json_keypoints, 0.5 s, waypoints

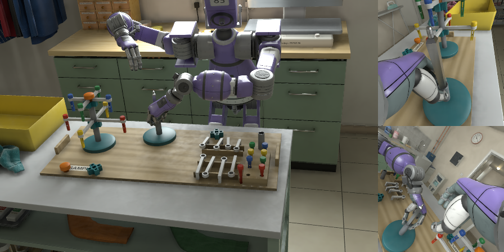R 354 -321 304, 31 21 -93, 76 53 38, 45, tips 15 17 124, 21 77 125, 4 77 125, -12 77 122. L 417 -241 94, -34 -22 -91, -57 82 2, 18, tips 15 -29 124, 24 -62 125, 6 -62 125, -11 -43 56. Base. Camera 1936 301 934, -85 -23 -48, -22 97 -9
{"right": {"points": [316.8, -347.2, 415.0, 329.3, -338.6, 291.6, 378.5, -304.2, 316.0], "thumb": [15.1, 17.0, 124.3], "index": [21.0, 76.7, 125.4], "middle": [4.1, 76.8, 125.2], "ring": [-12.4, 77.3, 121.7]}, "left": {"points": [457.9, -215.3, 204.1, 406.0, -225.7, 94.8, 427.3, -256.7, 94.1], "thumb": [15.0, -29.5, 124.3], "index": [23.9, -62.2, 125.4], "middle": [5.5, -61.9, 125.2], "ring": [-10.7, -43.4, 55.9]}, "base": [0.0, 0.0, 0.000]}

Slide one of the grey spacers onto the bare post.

{"right": {"points": [316.0, -346.6, 415.0, 329.6, -338.9, 291.6, 378.7, -304.0, 316.4], "thumb": [15.2, 16.7, 124.4], "index": [20.9, 76.7, 125.0], "middle": [4.1, 76.8, 125.3], "ring": [-12.4, 77.1, 121.7]}, "left": {"points": [458.5, -215.0, 203.9, 404.5, -222.1, 94.6, 430.2, -259.6, 93.7], "thumb": [15.1, -25.8, 124.6], "index": [24.3, -66.6, 125.5], "middle": [5.6, -65.5, 125.6], "ring": [-10.7, -43.5, 56.0]}, "base": [-0.2, -0.1, 0.000]}
